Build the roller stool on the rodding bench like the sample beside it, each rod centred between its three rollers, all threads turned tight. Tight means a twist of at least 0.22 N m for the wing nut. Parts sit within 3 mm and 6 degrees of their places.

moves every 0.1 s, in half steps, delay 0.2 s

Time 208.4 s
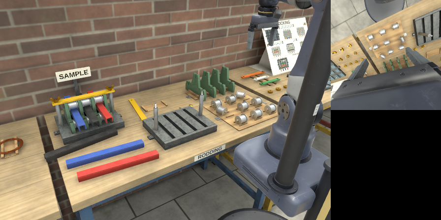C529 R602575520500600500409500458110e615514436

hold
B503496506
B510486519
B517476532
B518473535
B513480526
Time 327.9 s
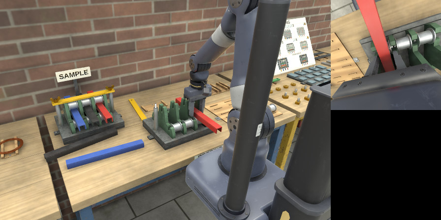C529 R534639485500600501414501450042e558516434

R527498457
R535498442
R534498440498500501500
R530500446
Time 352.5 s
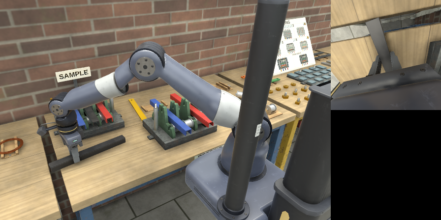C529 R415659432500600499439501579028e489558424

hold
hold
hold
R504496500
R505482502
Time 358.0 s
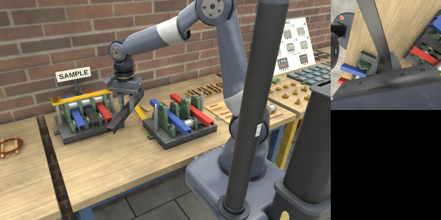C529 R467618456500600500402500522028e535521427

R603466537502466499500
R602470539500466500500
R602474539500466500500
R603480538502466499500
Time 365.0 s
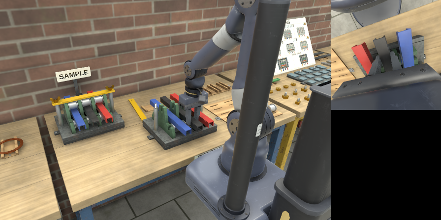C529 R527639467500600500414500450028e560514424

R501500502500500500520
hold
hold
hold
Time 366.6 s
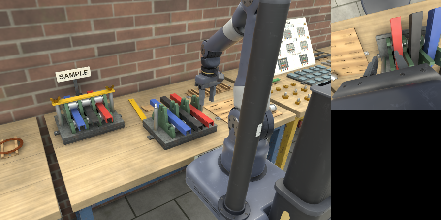C529 R546627490500600499421499439048e564515427

R566522582501484497500
R567522584502484499500
R566522582500484500500
R568520581500484500500
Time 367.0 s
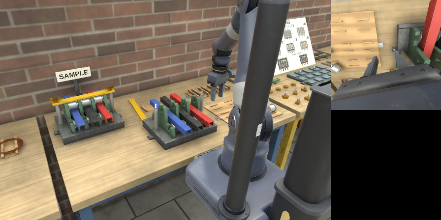C529 R560632508500600499428500430048e565518443

R566520582502484499500
R566522582502484499500
R566522582502484499500
R568520581502484499500
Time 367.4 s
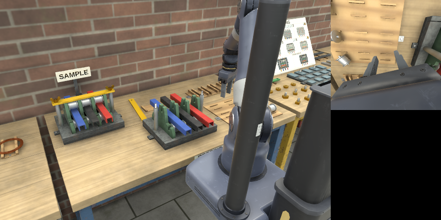C529 R575636526499600499437499422048e570525459

R565518580502484499500
R564518578501486497500
R559518572501486497500
R550516561500488500500
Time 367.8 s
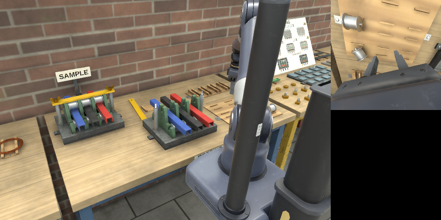C529 R589641544499600499447499415048e577536474

R540512550501490502500
R531508539502492499500
R523504527502494499500
R513502514
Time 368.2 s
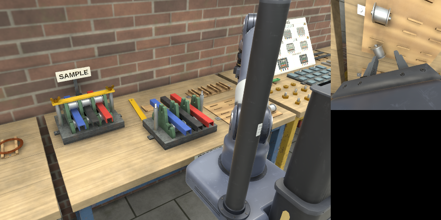C529 R600645559499600499455499411048e583548484

hold
hold
hold
hold
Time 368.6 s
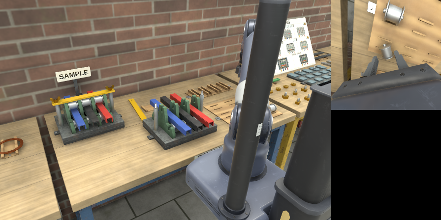C529 R604646563499600500458499409048e585552487

hold
R498498496
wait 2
R499498498
hold
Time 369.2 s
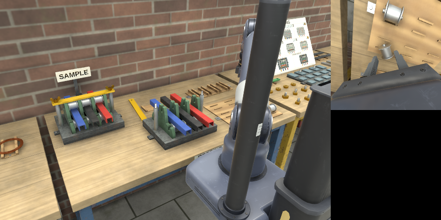C529 R603646562500600500458500409048e585552487

R499500498500500500503
R499518498
R501536497
R501540497
R499534498501502497500
R499528498
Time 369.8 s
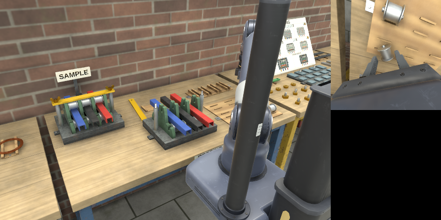C529 R603650562500600500458499409051e585553488

R499520498500500500500
R501510497
hold
R499500498
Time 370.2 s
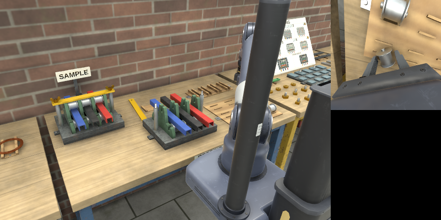C529 R603656562500600500457500410051e585556490

hold
hold
hold
R499498498500500500460
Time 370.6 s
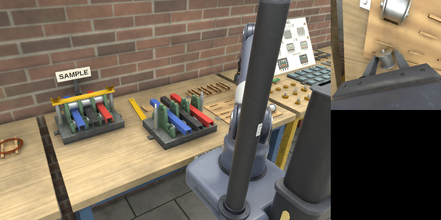C529 R603657562500600500457500410051e586556490

R499498498500500500460
R501498497500500500460
R501498497500500500460
hold
hold
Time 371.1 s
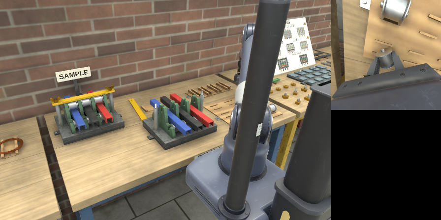C529 R603657562500600499457500410033e586556490

R499486498
R498468496
R485450487502496499500
R462442469500488500500
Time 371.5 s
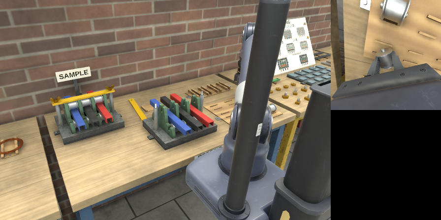C529 R603655562500600499457499410033e586556490

R441442452500482500500
R429450442500480500500
R425454437500478500500
R423454436500476500500
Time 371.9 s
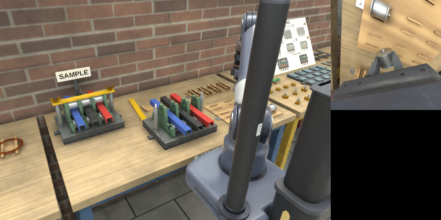C529 R594644554501600500466500406033e581545483

R423456436500476500500
R423456436498476501500
R423456436498476501500
R423454436501476502500
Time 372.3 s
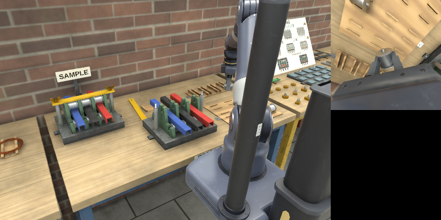C529 R577635541501600500484500401033e572532470

R423454436501478502500
R423456438498478501500
R423456438498476501500
R423456438498476501500
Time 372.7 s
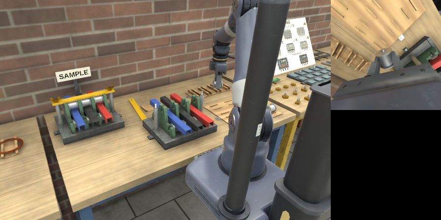C529 R558624525501600500503500400033e564522452

R425456437500478500500
R423456438500476500500
R423456436498476501500
R421460437498476501500
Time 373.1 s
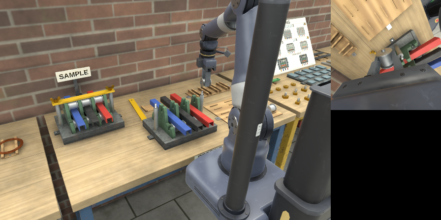C529 R544616513501600500519500402033e561518441

R421464437499478503500
R420468436499478503500
R420476436500476500500
R417486435500476500500
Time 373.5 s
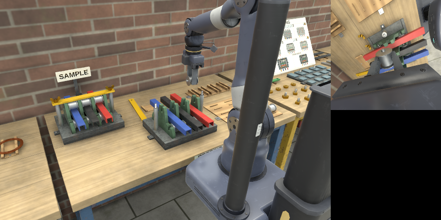C529 R526608499500600500536500407033e560515430

R422502439498482501500
R431522446
R447540461499496503500
R468548477
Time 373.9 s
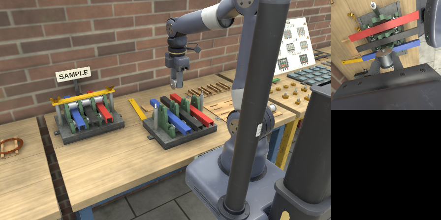C529 R509607485501600500550500413033e559515425

R485546491
R496536495500502500500
R499524498
hold
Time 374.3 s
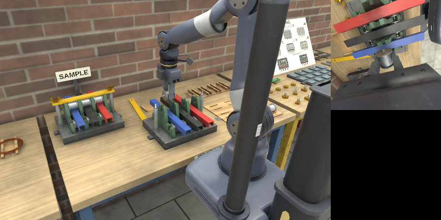C529 R503618480500600500550500414033e554516428

hold
hold
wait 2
R503498503
hold
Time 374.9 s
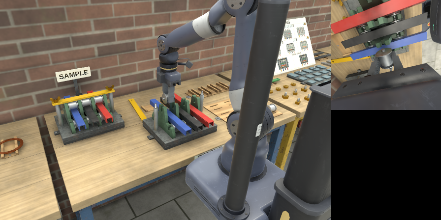C529 R503620480500600500550500413033e554516428

hold
hold
R502502499
R502508499
R502514499
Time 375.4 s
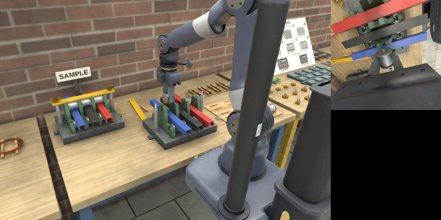C529 R503620481500600500550500413033e553516429

R502518499
R503518501
R503518501
R502520499
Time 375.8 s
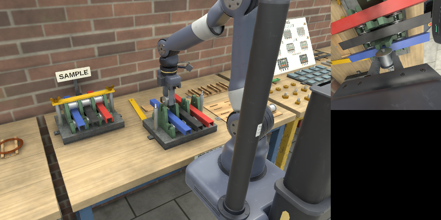C529 R503624480500600500550500413033e552516430

R502522499
R502522499
R502522499
R500522500
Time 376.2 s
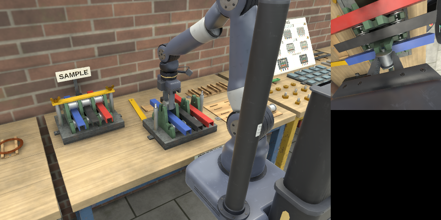C529 R503629480500600500550500413033e550517432

R500518500
hold
hold
R503498501
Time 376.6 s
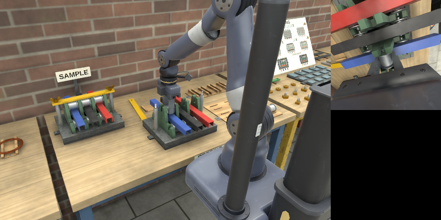C529 R503634480500600500550500414033e548518435

hold
R502500499500498500517
hold
R502500499500500500500
hold
R502496499
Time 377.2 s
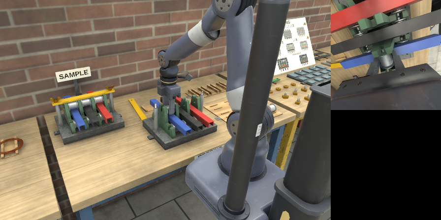C529 R503634480500600500551500414042e548518435

R502474499
R504450500
R514428507
R528418513
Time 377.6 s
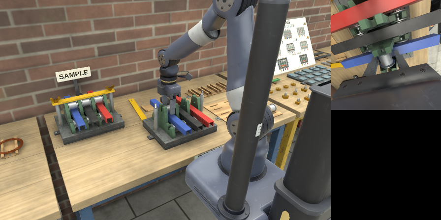C529 R503631480500600500551500414050e549518434

R554428526
R577448538
R586472544
R591490546
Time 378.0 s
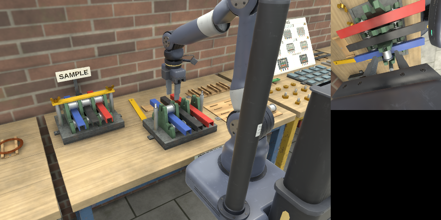C529 R510616484500600500551500414050e557515427

R594502547
R595510549
R592518548
R592522548
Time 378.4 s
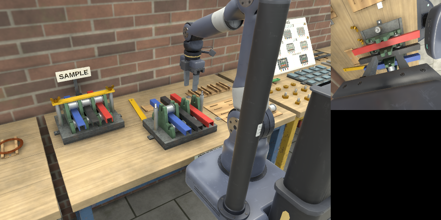C529 R532612495499600500551500414050e562515426

R592524548
R595526549
R592528548
R591530549
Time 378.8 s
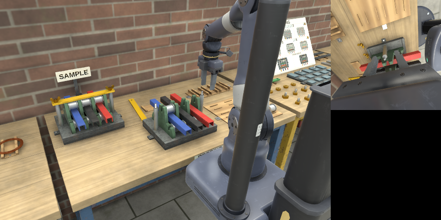C529 R552617506499600499551500414050e564516434

R592528548
R592528548
R592528548
R592530548
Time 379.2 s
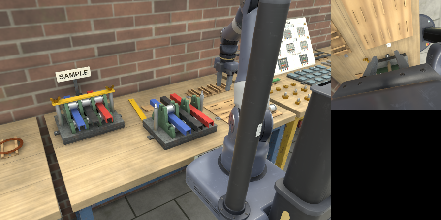C529 R569622515499600499551500414050e568518443

R592528548
R591528549
R590528547
R589528545
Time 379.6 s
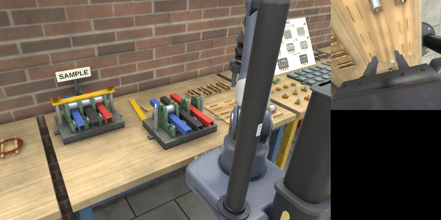C529 R592629527499600499551500414050e578526459

R586530544
R580534540
R563536533
R544536524
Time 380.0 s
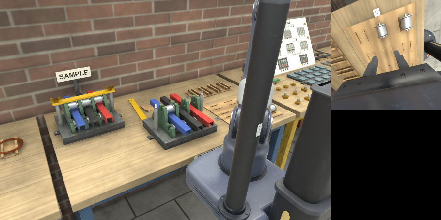C529 R608635536499600499551500414050e585532467

R526534514
R514530507
R505518502
hold
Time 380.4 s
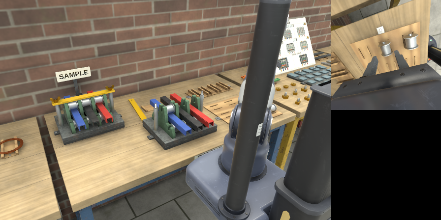C529 R619643542499600499551500414050e592540474

hold
hold
hold
R498498496
hold
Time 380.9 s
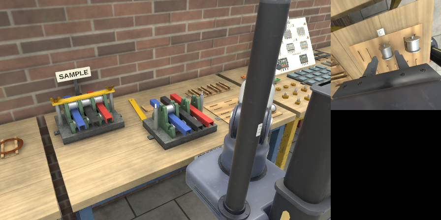C529 R620645542500600500551500414050e592542475

hold
hold
R497518499
R497538499
R499542498
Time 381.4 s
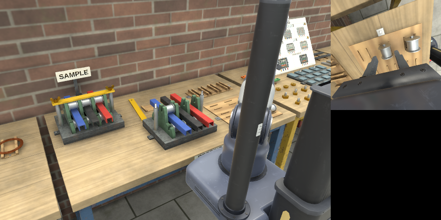C529 R620646542500600500551500414050e592541475

R499536498
R499528498
R499522498
R499510498
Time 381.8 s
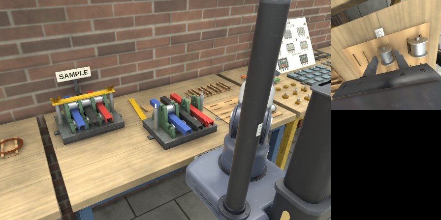C529 R619654542500600499551500414050e593545478

hold
hold
R500498500499500498460
R500498500499500498460
R499498498500500500460
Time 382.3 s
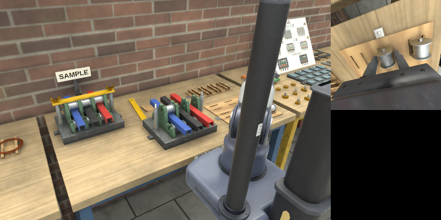C529 R619657542500600500551500414050e594546479

R499498498501500502465
hold
hold
R499496498
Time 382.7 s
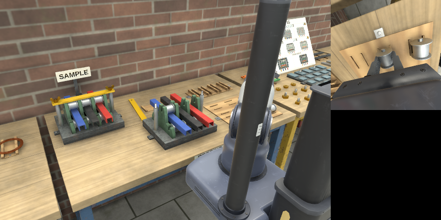C529 R619657542500600499551499414033e594546479

R498480496
R493458494
R470444483
R445440470
R425442462
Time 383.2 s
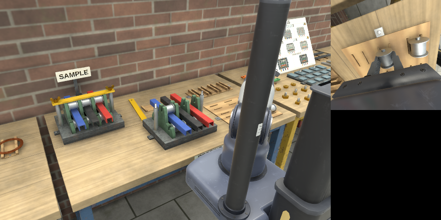C529 R618651541500600499551500414033e591542476

R416448455
R413452454
R413452454500500500500
R413452454
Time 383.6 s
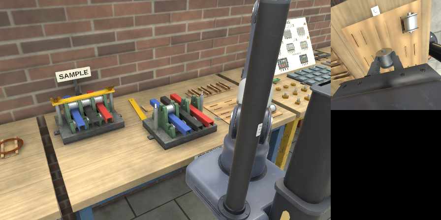C529 R604641534500600500551500414033e584532468

R413452454
R411452455
R412452457
R414452456
